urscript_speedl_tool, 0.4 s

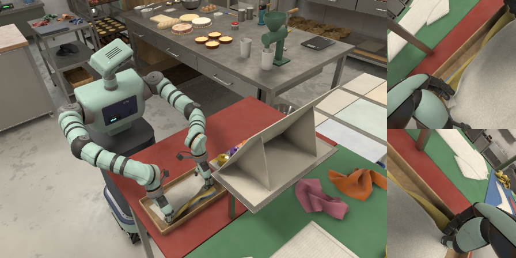R -170 958 666, -8 99 11, 58 14 -80, 0, tips 13 34 104, 18 45 105, 3 46 104. L -34 947 832, -22 94 25, -62 -34 71, 55, tips 12 -6 104, 18 -73 106, 3 -74 105. Base. Camera 1828, -4 62 78, 100 7 0

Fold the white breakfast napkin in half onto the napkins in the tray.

speedl(in_tool([0.000, 0.000, 0.000, 0.00, 0.00, 0.00]), a=5) # right
rq_move(255) # right
set_thumb([0.000, 0.000, 0.000]) # right
set_index([0.000, 0.000, 0.000]) # right
set_middle([0.000, 0.000, 0.000]) # right
speedl(in_tool([0.001, 0.003, 0.003, 0.00, 0.00, 0.00]), a=5) # left
rq_move(64) # left
set_thumb([0.000, 0.000, 0.000]) # left
set_index([0.000, 0.000, 0.000]) # left
set_middle([0.000, 0.000, 0.000]) # left
set_base([0.000, 0.000, 0.000])
